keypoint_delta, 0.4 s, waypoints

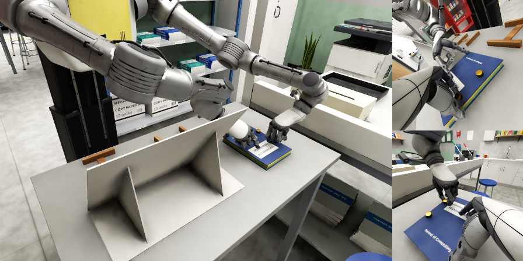R 199 528 758, 29 85 44, 81 2 -58, 76, tips 8 -13 132, 16 111 134, 7 47 81, -11 43 72. L 326 538 761, -2 100 -3, 90 3 43, 3, tips 17 -36 121, 19 -64 123, 7 -47 75, -11 -44 67. Base. Camera 565, 2 55 84, 100 -4 0

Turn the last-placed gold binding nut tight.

R498512500511501491487502508t501507502i496487502m500500500r501500500 L503500498502500501491499507t500502500i500499500m500500502r500500502 B500500500
